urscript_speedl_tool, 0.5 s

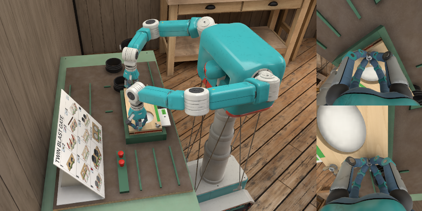R -123 1038 1311, 0 100 1, -70 0 72, 10, tips 0 -12 122, 11 0 122, 0 12 122, -11 0 122. L -74 1037 1012, 1 100 1, -94 2 -34, 13, tips 0 13 123, 14 0 123, 0 -13 123, -14 0 123. Base. Camera 1135, 1 67 75, 100 -2 0

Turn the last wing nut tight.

speedl(in_tool([-0.001, 0.001, -0.037, 0.01, 0.00, 0.42]), a=5) # right
rq_move(255) # right
set_thumb([0.000, -0.006, 0.002]) # right
set_index([0.006, 0.000, 0.004]) # right
set_middle([0.000, 0.008, 0.005]) # right
set_ring([-0.006, 0.000, 0.004]) # right
speedl(in_tool([-0.001, 0.000, -0.037, 0.00, 0.00, 0.42]), a=5) # left
rq_move(230) # left
set_thumb([0.000, 0.000, 0.000]) # left
set_index([-0.003, 0.000, 0.001]) # left
set_middle([0.000, 0.000, 0.000]) # left
set_ring([0.002, 0.000, 0.000]) # left
set_base([0.000, 0.000, 0.000])
